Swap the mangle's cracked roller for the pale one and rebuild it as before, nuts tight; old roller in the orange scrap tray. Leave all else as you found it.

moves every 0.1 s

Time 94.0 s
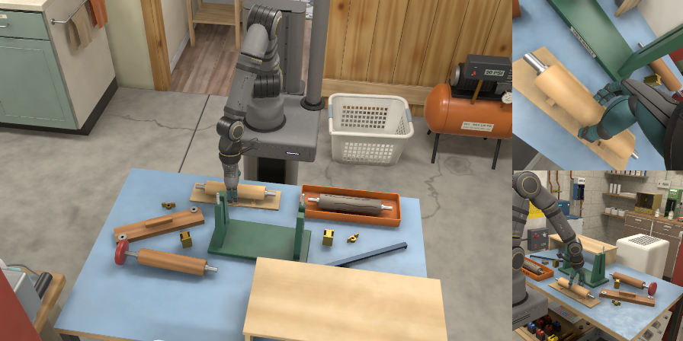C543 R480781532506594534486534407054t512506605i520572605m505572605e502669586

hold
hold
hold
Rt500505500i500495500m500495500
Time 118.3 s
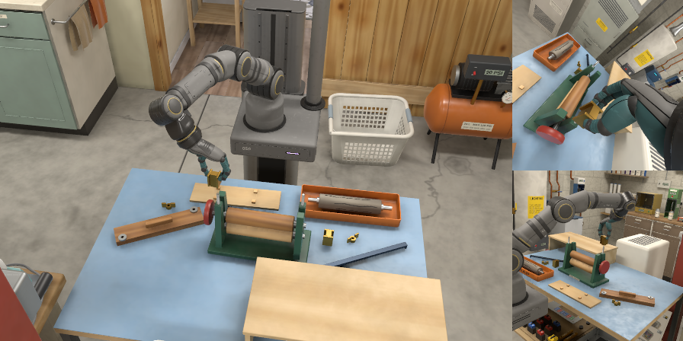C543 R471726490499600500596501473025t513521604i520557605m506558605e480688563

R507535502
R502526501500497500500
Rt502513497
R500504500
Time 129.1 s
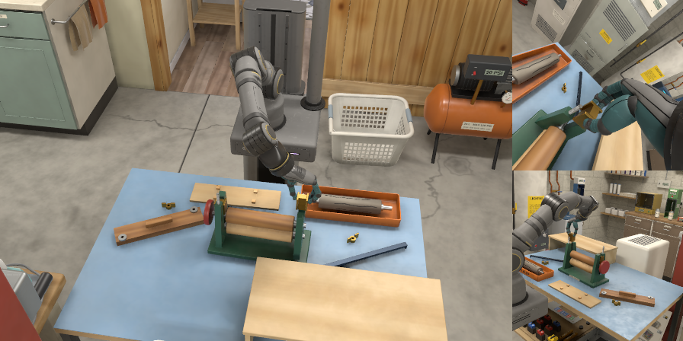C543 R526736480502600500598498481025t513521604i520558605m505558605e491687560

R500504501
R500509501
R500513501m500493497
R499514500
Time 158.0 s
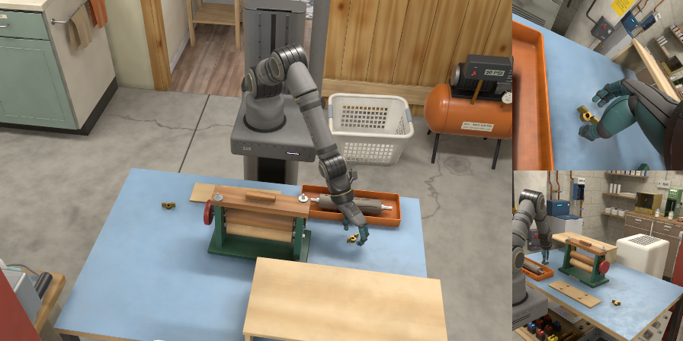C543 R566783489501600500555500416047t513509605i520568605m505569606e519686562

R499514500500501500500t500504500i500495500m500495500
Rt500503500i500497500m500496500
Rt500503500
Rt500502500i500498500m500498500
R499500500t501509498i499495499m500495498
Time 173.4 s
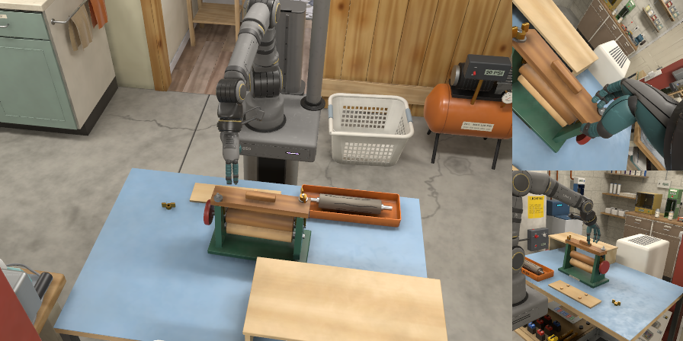C543 R479733500500600500493500400040t513513604i521566605m505566606e501666598

R428520531500495500500
R429525531500495500500
R432531530500495501500
R434537529500495501500e485510467
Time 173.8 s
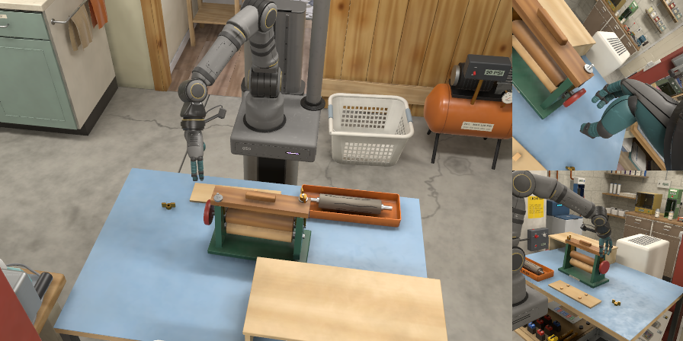C543 R458739509501600500498500400040t513513604i521566605m505566606e497667594

R439544526500495501500
R444551524500496501500
R453560520500497501500
R462566517500497501500
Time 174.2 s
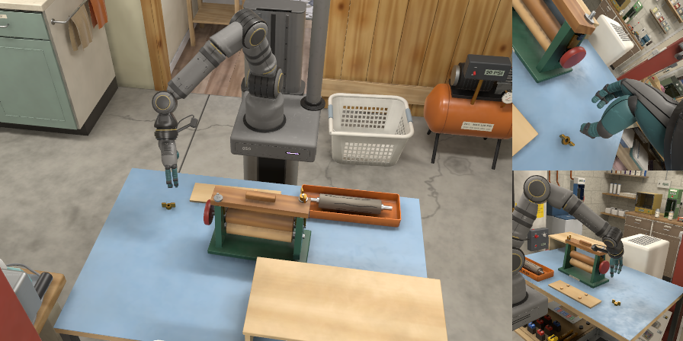C543 R436757519500600500504500400040t513513604i521566605m505566606e489672581

R475564511
R485555507
R494538503
R498521502
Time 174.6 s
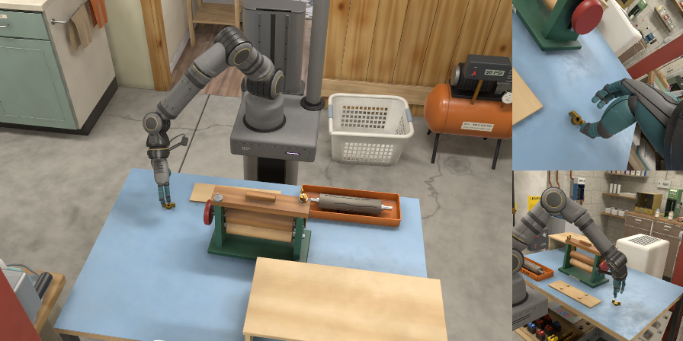C543 R429776522500600500506500400040t513513604i521566605m505566606e480681572

hold
hold
hold
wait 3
R501500499
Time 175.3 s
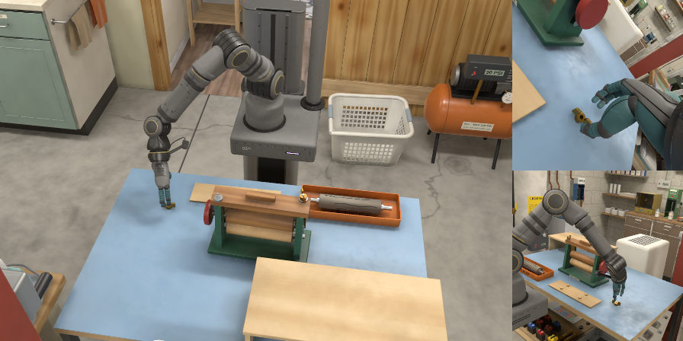C543 R429779522500600500506500400040t513513604i521566605m505566606e479681572

hold
hold
hold
R500501500t500501500i499499500m500499500
R499508500500503499500t500502500m500499499
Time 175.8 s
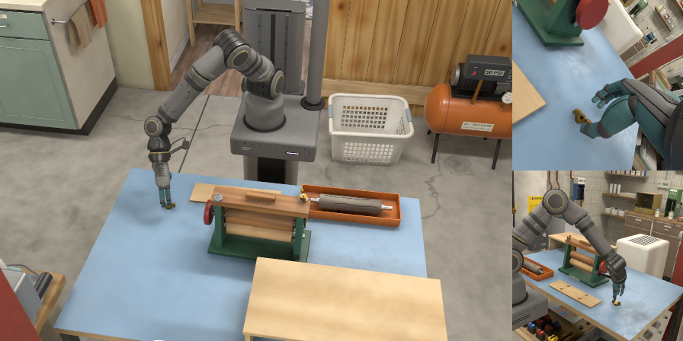C543 R429779522500600500506500400040t513513604i520566605m505566606e479681571

R499517500500505499500t500509499i499496500m500495499
R500522500500505500500t500502500i500498500m500497500
R500522500500503500500t500506499i500496499m500497499
R500515500t501514497i500492498m500493498
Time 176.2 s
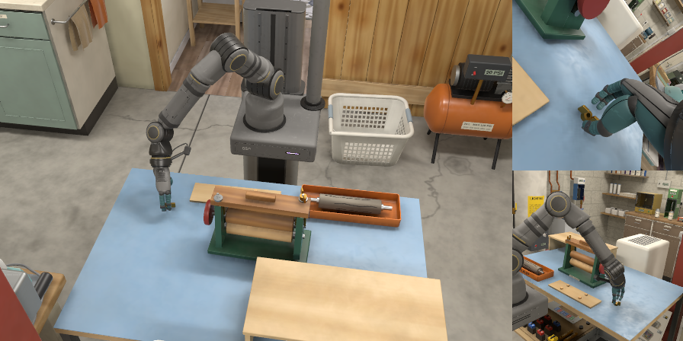C543 R429785522500600500501500400032t513518604i520562605m505562605e477684570

Rt500499500i500499500m501500500
hold
Rm500503501
hold
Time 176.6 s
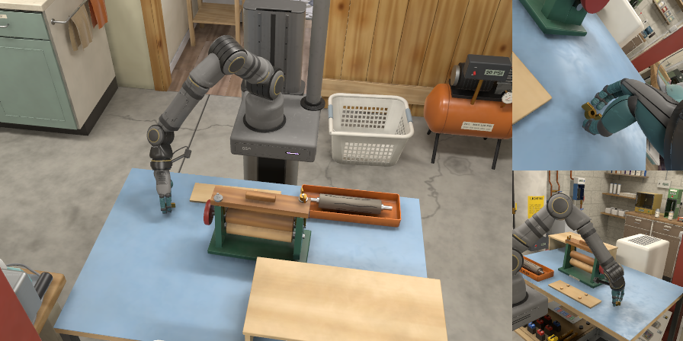C543 R429787522500600500501500400030t513519604i520561605m506561605e477685569

hold
Rt500504500i500496500m500496500
hold
Rt500504500i500496500m500496500
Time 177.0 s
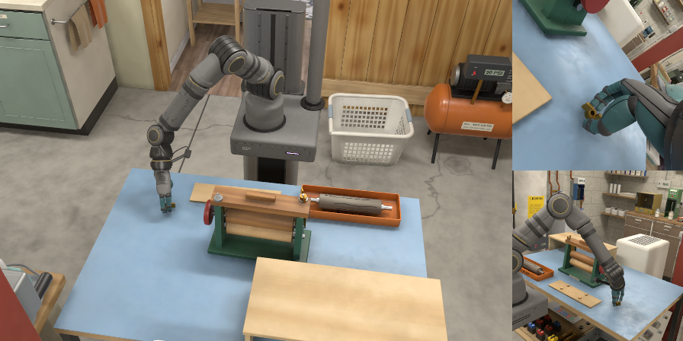C543 R429787522500600500501500400025t513521604i520558605m505558605e477685569

Rt500504500i500496500m500496500
Ri500496500m500496500
Rt500503500i500496500m500496500
Rt500503500i500495500m500496500
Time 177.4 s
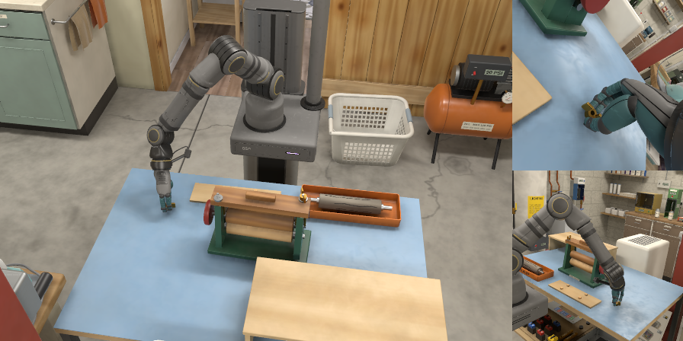C543 R429787522500600500501500400017t513524604i520553605m505553605e477685569

Rt500503500i500495500m500496500
Rt500503500i500495500m500496500
Rt500499500i501500500m500495500
Rt500502500i500499500m500499500
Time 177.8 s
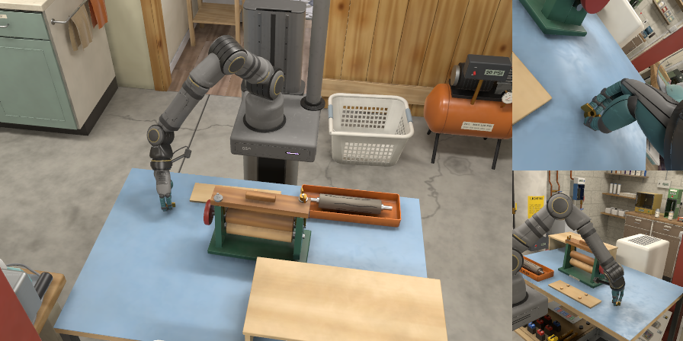C543 R429787522500600500501500400014t513524605i520550606m505550606e477685569

Rt500506499i499497499m500499499
Rt501509498i499496499
Rt500507498
Rt501507498m500497499
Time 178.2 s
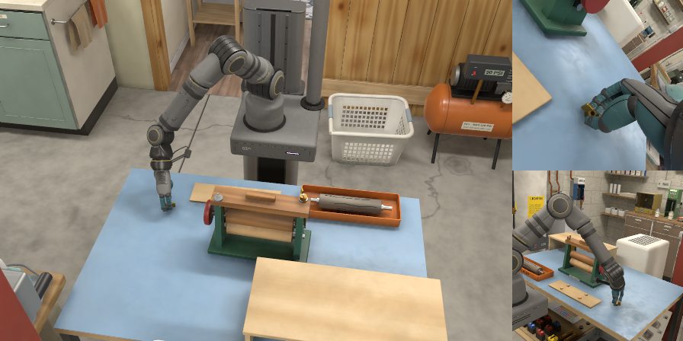C543 R429787522500600500501500400012t513526604i520550606m505551605e477685569

hold
Rt501508498i499495498m500495498
hold
hold
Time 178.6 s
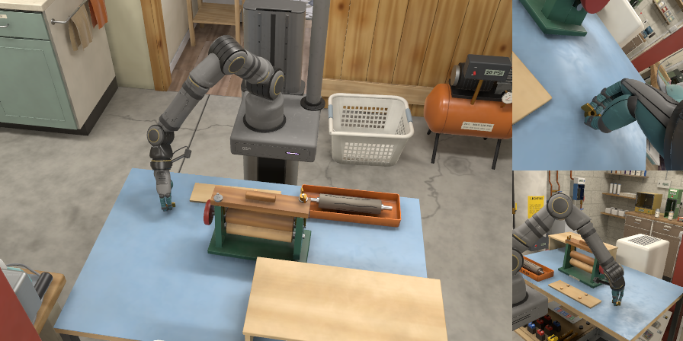C543 R429787522500600500501500400012t513526604i520550605m506550605e477685569

R500491500t501509498
R501479499i499495499
R507462494500501500500
R514450488500503500500t501510497
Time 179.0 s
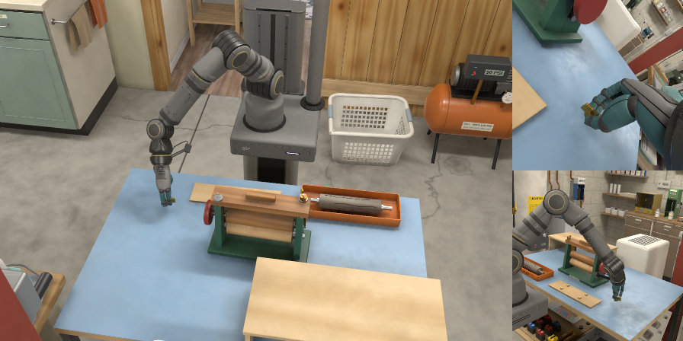C543 R430779521500600500500500400012t513526605i520550606m506550605e479682571

R525442479500504500500
R533439472500505500500i499494498
R539440467500506500500t501511497m499495498
R543443464500507500500
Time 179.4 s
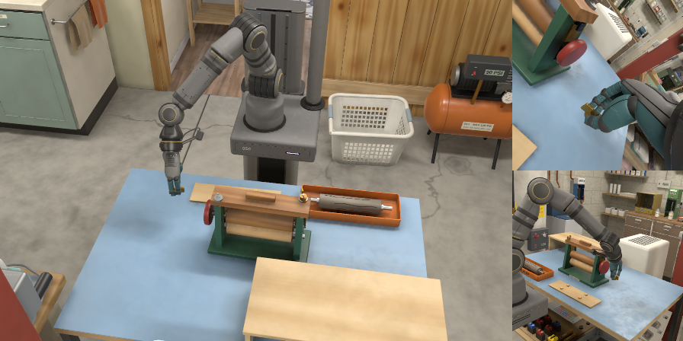C543 R441759512500600500494500400011t513526604i520550606m505550605e490673579

R546446462500508500500
R547448460499509500500
R549450458499509499500
R549453458499509499500e522498502
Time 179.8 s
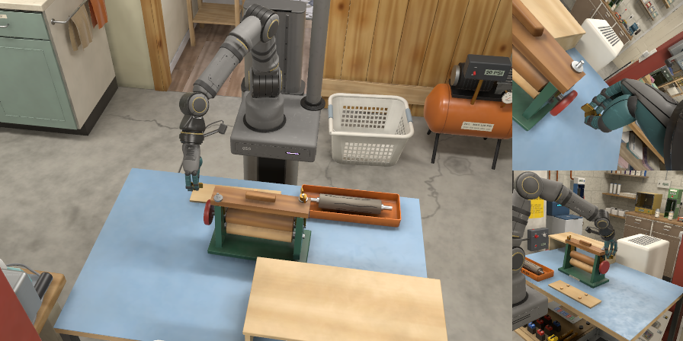C543 R457741498500600499484499401011t513527604i520549606m505550605e499669585

R546461461500508499500
R541470466500507500500
R529485475500505500500
R518498485
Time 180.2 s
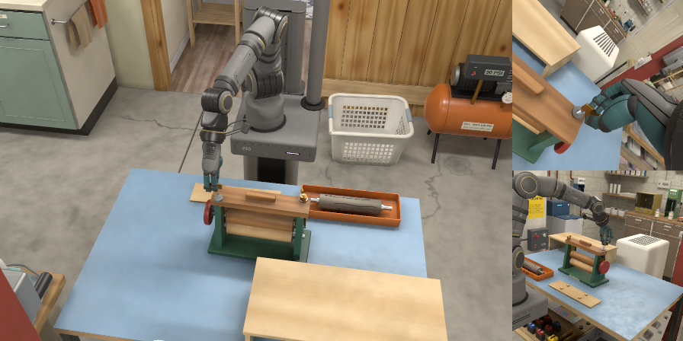C543 R470733487500600500477500403011t513527604i520549606m505550605e506670583

R508504493
hold
hold
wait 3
R499500500
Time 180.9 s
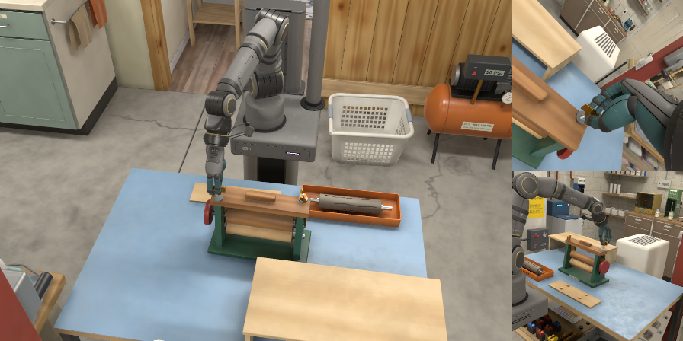C543 R472734486500600500477500403011t513527604i520549606m505550605e506670582

R498500500
hold
hold
hold
R500501500500501499500
